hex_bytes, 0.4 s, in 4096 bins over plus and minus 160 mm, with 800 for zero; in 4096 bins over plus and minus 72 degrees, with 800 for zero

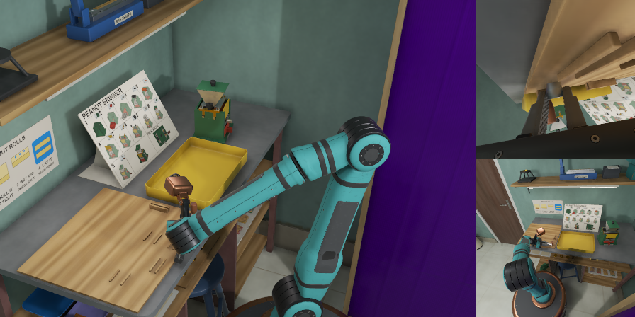R -137 1116 1358, -5 51 86, -100 0 -6, 21. Base. Camera 1146, 1 54 84, 100 -2 0

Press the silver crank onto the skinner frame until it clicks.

6FC800770800800800FFF800800800
